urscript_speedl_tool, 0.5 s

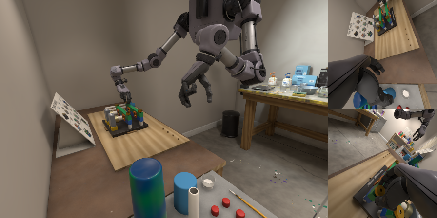R -303 324 1168, -3 100 -3, 69 0 -72, 29, tips 15 25 124, 22 69 125, 5 69 125, -11 40 66, -27 38 59. L 118 168 558, 16 92 -34, 86 -30 -40, 65, tips 15 -7 125, 24 -86 125, 5 -87 125, -11 -40 66, -27 -37 60. Base. Camera 466, -2 32 95, 100 5 0

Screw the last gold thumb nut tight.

speedl(in_tool([0.000, 0.000, 0.000, 0.00, 0.01, -0.16]), a=5) # right
rq_move(237) # right
set_thumb([0.002, 0.033, -0.010]) # right
set_index([-0.002, -0.018, -0.005]) # right
set_middle([0.000, -0.016, -0.006]) # right
set_ring([0.000, 0.000, -0.004]) # right
set_little([0.000, 0.000, -0.004]) # right
speedl(in_tool([0.000, 0.000, 0.000, 0.00, 0.00, 0.00]), a=5) # left
rq_move(83) # left
set_thumb([0.000, 0.000, 0.000]) # left
set_index([0.000, 0.000, 0.000]) # left
set_middle([0.000, 0.000, 0.000]) # left
set_ring([0.000, 0.000, 0.000]) # left
set_little([0.000, 0.000, 0.000]) # left
set_base([0.000, 0.000, 0.000])
